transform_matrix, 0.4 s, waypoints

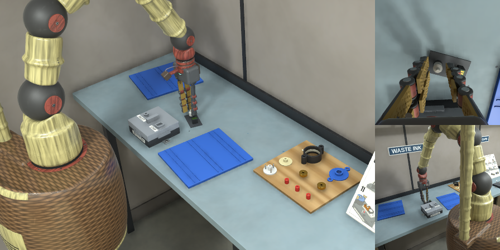R 572 -25 43, 0 -1 -100, -21 -98 1, 28. Base. Camera -620 -1279 1171, 56 60 -57, 68 -73 -9
matrix: 0.979 -0.205 0.000 0.572 -0.205 -0.979 -0.005 -0.025 0.001 0.005 -1.000 0.043; gripper: 0.028
base: 0.000 0.000 0.000

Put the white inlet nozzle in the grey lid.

matrix: 0.979 -0.205 0.003 0.572 -0.205 -0.979 -0.005 -0.026 0.004 0.005 -1.000 0.033
